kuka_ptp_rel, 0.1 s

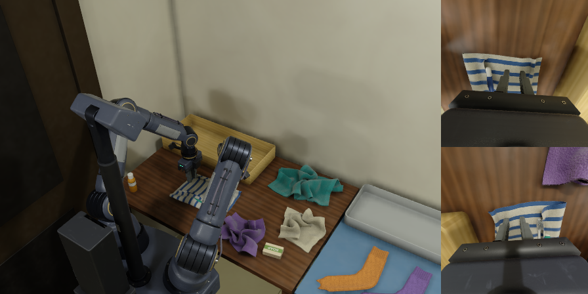R joints -20 52 4 87 -27 54 -49, 496 -27 35, -2 -1 -100, -100 0 2, 22. L joints -1 42 8 96 -33 51 -60, 488 168 36, -2 1 -100, 100 -1 -2, 22. Torso joints 493. Base. Camera -607 -828 1376, 62 47 -63, 57 -82 -5

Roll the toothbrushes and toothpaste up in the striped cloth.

R: PTP_REL {A1 -0.11, A2 0.13, A3 -0.01, A4 -0.55, A5 -0.05, A6 0.16, A7 -0.01}
L: PTP_REL {A1 -0.08, A2 -0.03, A3 0.00, A4 -0.21, A5 -0.06, A6 -0.05, A7 0.02}
